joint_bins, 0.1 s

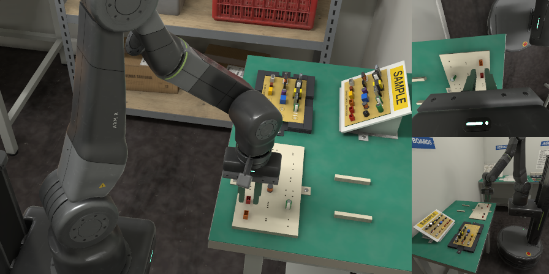R joints -37 22 113 0 45 128, 369 149 56, 0 1 -100, -100 3 0, 19. Torso joints 381. Base. Camera 374 -618 960, -9 72 -69, 99 14 1

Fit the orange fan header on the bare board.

129 129 129 128 127 127 44 128 128 128 128
